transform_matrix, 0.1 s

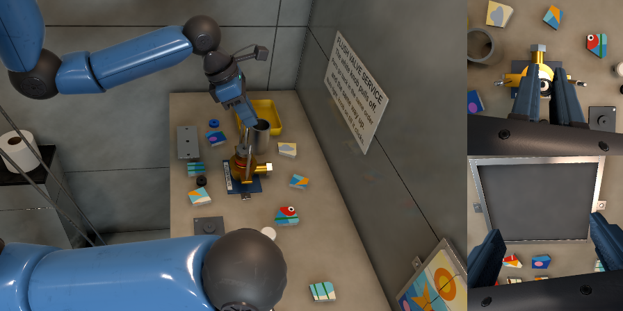R 327 -324 198, 0 0 -100, 0 100 0, 94. L 513 153 199, 48 -15 -87, -30 -95 0, 16. Base. Camera 253 -473 722, 25 68 -69, 96 -29 6
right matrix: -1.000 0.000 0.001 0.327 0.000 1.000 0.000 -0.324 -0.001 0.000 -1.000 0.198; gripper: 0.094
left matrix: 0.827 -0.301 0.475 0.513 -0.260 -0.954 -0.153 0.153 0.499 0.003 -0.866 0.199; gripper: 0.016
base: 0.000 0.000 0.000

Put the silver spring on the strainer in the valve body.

left matrix: 0.827 -0.302 0.475 0.514 -0.260 -0.953 -0.153 0.152 0.499 0.003 -0.867 0.191; gripper: 0.008
